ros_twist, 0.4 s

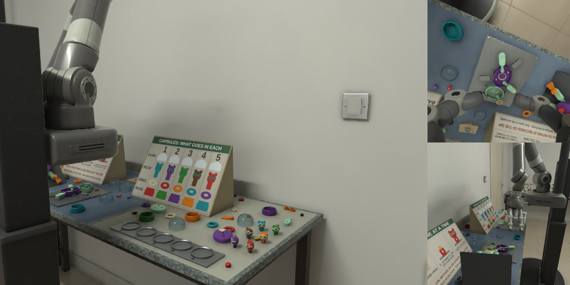R 205 398 189, 11 10 -99, -41 91 4, 42, tips 0 -34 158, 30 124 157, 0 32 161, -30 125 157. Base. Camera -376 -929 441, 73 67 -15, 67 -74 1

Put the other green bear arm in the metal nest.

twist: {linear: {x: 0.108, y: -0.106, z: 0.160}, angular: {x: 0.00, y: 0.03, z: -0.82}}
gripper: {position: 0.043}
thumb: {thumb_x: 0.000, thumb_y: 0.000, thumb_z: 0.000}
index: {index_x: 0.000, index_y: 0.000, index_z: 0.000}
middle: {middle_x: 0.000, middle_y: 0.000, middle_z: 0.000}
ring: {ring_x: 0.000, ring_y: 0.000, ring_z: 0.000}
cmd_vel: {linear: {x: 0.000, y: 0.000}, angular: {z: 0.000}}
